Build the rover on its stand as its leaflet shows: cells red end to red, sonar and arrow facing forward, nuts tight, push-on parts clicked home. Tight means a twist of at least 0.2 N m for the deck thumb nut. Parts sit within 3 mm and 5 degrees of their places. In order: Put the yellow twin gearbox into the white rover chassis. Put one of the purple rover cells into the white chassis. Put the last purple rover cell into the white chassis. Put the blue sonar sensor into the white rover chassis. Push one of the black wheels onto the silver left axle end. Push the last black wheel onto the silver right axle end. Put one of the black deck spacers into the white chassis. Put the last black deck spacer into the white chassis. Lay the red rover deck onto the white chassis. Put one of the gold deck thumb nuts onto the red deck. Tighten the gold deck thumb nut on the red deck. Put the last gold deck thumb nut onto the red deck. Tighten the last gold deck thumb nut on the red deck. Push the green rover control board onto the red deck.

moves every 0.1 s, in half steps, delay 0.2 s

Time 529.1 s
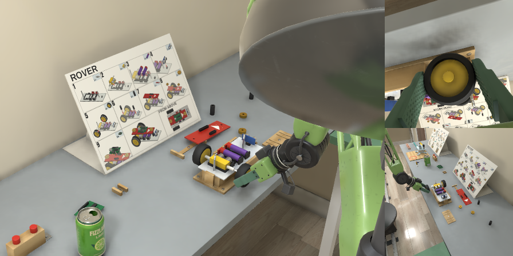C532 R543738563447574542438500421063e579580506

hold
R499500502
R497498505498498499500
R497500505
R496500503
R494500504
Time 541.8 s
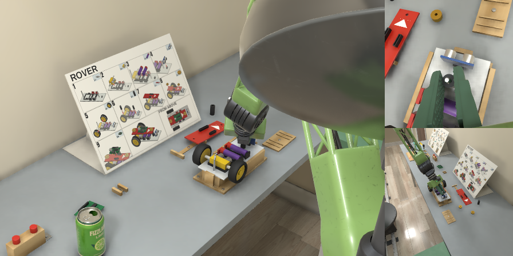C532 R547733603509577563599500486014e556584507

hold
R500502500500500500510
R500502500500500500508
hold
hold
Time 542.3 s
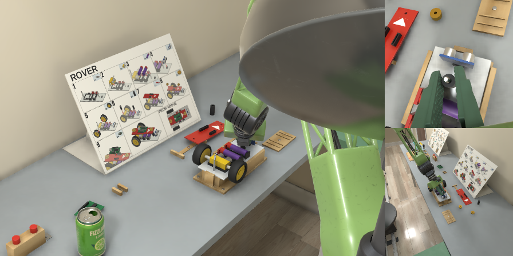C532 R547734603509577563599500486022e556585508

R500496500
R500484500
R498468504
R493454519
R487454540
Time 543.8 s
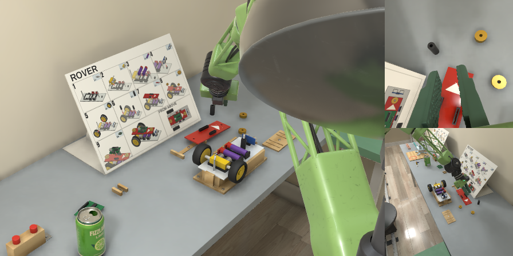C532 R530729651510577563599500484022e549604524

R490532553503502499500
R498530532
R499518515
hold
R500500500
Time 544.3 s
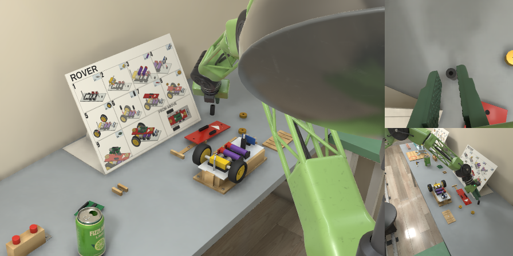C532 R527737667511577563598500483022e546622536

hold
hold
hold
R501506503500498500507
R501512507
R503520513
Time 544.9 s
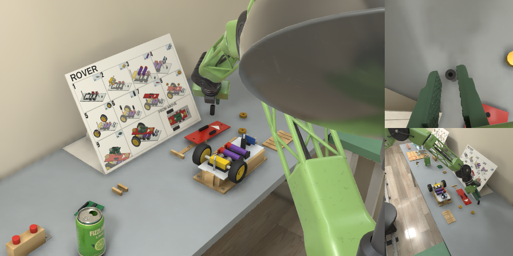C532 R527738667511577563599500483023e546622536

R503522513
R502520510
R501514507
R501508503
hold
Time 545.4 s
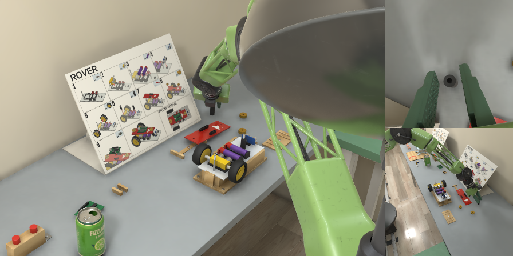C532 R527743670511577563599500484029e546627539

hold
hold
R500500500500500500470
hold
hold
hold
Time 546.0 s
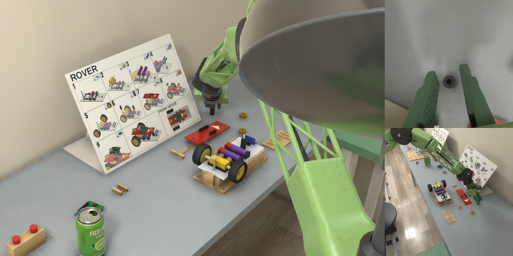C532 R527743670511577563599500484026e546628539

hold
hold
R500496500
R499482497
R500466491
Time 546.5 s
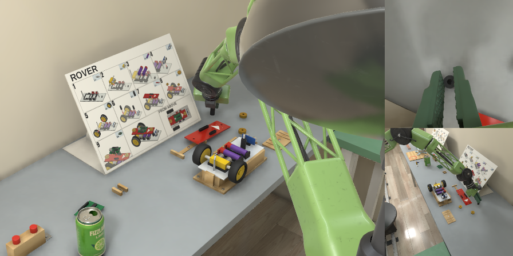C532 R527743670511577563599500484014e546628539

R498452463
R498448432
R496444404
R498452387
R498460381497498501500
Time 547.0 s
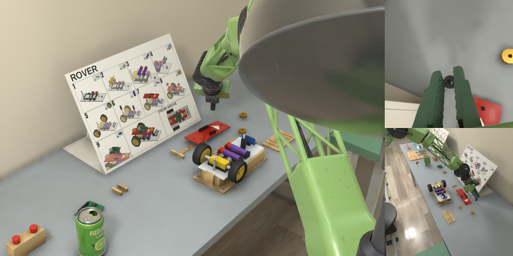C532 R527734662510576564599500484014e546617533

R498462378
R498468378498500499500
R497468376
R498470377
R498472377
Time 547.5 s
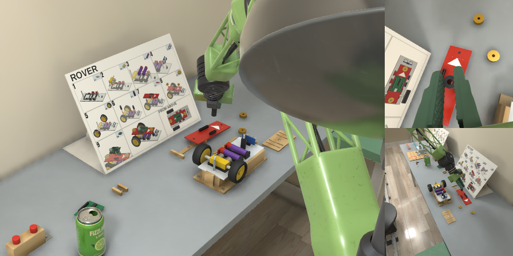C532 R526722631509576564599500485014e547592513

R498476377
R497478376
R496482377498498499500
R498490386
R498504405
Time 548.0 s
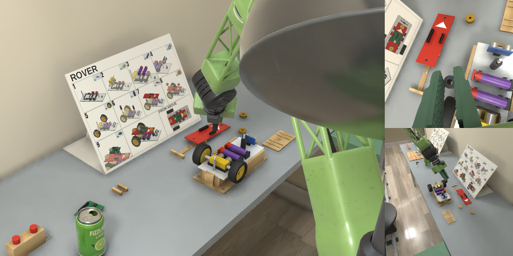C532 R525714597509576564599500485014e546574491

R499520430
R499530462
R500528487
R501518498
hold
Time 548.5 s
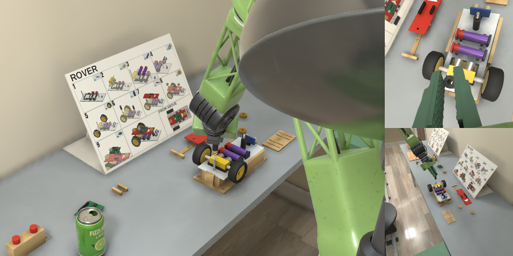C532 R525716575509577564599500486014e545568481

hold
hold
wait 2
R501504503
R501506503
R502506501
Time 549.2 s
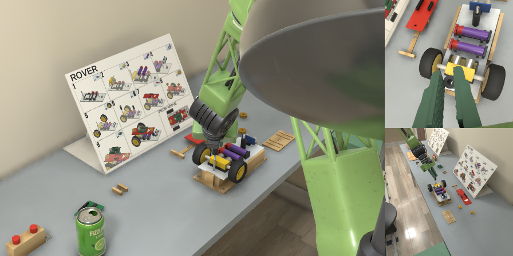C532 R525718575509577563599500486014e544569483

R500504500
R500506500
R500510500
hold
hold
